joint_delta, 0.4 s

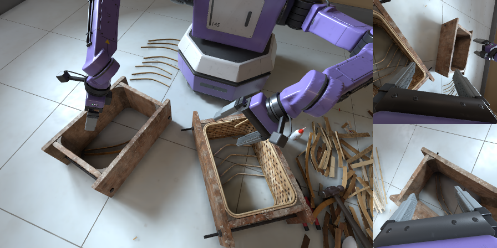R joints 127 23 25 76 91 65 77, 666 -343 266, 32 -36 -87, -84 -54 -8, 94. L joints 102 43 86 83 100 76 5, 606 111 355, 16 -60 -79, -20 -80 57, 94. Torso joints 23. Camera 885 71 792, -49 -16 -86, -34 94 2

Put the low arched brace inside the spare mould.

done
